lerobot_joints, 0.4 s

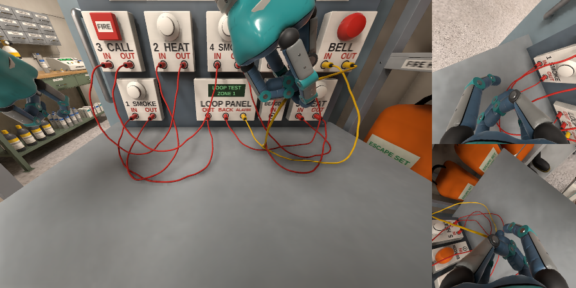R joints 115 22 -101 99 113 -101 0, 357 -111 200, 0 -63 -77, 1 77 -63, 0, tips 0 24 80, 7 0 123, 0 -5 96, -9 0 124. L joints 111 73 -126 137 44 -67 -57, 436 326 148, 59 23 -78, 72 29 63, 0, tips 0 -24 80, 17 0 124, 0 6 96, -17 0 124. Torso joints 471. Base. Head 0 32. Camera 166 0 246, 85 0 -53, 0 -100 0
{"right_j1.pos": 115.3, "right_j2.pos": 22.1, "right_j3.pos": -100.7, "right_j4.pos": 99.4, "right_j5.pos": 113.1, "right_j6.pos": -100.5, "right_j7.pos": 0.5, "right_grip.pos": 0, "right_thumb_x.pos": 0.0, "right_thumb_y.pos": 23.6, "right_thumb_z.pos": 79.5, "right_index_x.pos": 7.1, "right_index_y.pos": 0.0, "right_index_z.pos": 122.9, "right_middle_x.pos": 0.0, "right_middle_y.pos": -5.4, "right_middle_z.pos": 96.1, "right_ring_x.pos": -8.7, "right_ring_y.pos": 0.0, "right_ring_z.pos": 124.1, "left_j1.pos": 110.5, "left_j2.pos": 72.6, "left_j3.pos": -126.0, "left_j4.pos": 137.4, "left_j5.pos": 43.9, "left_j6.pos": -66.5, "left_j7.pos": -57.2, "left_grip.pos": 0, "left_thumb_x.pos": 0.0, "left_thumb_y.pos": -23.6, "left_thumb_z.pos": 79.5, "left_index_x.pos": 16.5, "left_index_y.pos": 0.0, "left_index_z.pos": 123.6, "left_middle_x.pos": 0.0, "left_middle_y.pos": 5.6, "left_middle_z.pos": 95.9, "left_ring_x.pos": -16.6, "left_ring_y.pos": 0.0, "left_ring_z.pos": 123.6, "t1.pos": 471.1, "forward.pos": 0.0, "left.pos": 0.0, "turn_left.pos": 0.0, "pan.pos": 0.0, "tilt.pos": 31.9}

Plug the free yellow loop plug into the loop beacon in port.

{"right_j1.pos": 117.9, "right_j2.pos": 15.2, "right_j3.pos": -102.6, "right_j4.pos": 92.8, "right_j5.pos": 116.5, "right_j6.pos": -98.7, "right_j7.pos": -0.6, "right_grip.pos": 0, "right_thumb_x.pos": 0.0, "right_thumb_y.pos": 23.5, "right_thumb_z.pos": 83.6, "right_index_x.pos": 6.9, "right_index_y.pos": 0.0, "right_index_z.pos": 122.8, "right_middle_x.pos": 0.0, "right_middle_y.pos": -11.6, "right_middle_z.pos": 85.7, "right_ring_x.pos": -6.4, "right_ring_y.pos": 0.0, "right_ring_z.pos": 122.7, "left_j1.pos": 110.6, "left_j2.pos": 72.6, "left_j3.pos": -126.0, "left_j4.pos": 137.3, "left_j5.pos": 44.0, "left_j6.pos": -66.5, "left_j7.pos": -57.3, "left_grip.pos": 0, "left_thumb_x.pos": 0.0, "left_thumb_y.pos": -22.7, "left_thumb_z.pos": 83.7, "left_index_x.pos": 16.9, "left_index_y.pos": 0.0, "left_index_z.pos": 123.6, "left_middle_x.pos": 0.0, "left_middle_y.pos": 11.6, "left_middle_z.pos": 85.8, "left_ring_x.pos": -16.7, "left_ring_y.pos": 0.0, "left_ring_z.pos": 123.6, "t1.pos": 470.6, "forward.pos": 0.0, "left.pos": 0.0, "turn_left.pos": 0.0, "pan.pos": 0.0, "tilt.pos": 31.8}
